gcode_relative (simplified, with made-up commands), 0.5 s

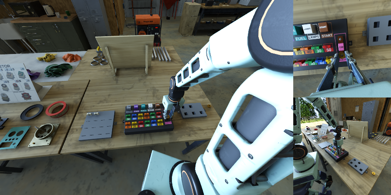R 336 124 91, 0 0 -100, 54 -84 0, 24. Base. Camera -7 159 655, 61 20 -77, 31 -95 0

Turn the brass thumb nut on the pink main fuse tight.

G91 G1 X0.0 Y0.0 Z0.0 A0.0 B0.0 C0.1 S34.5
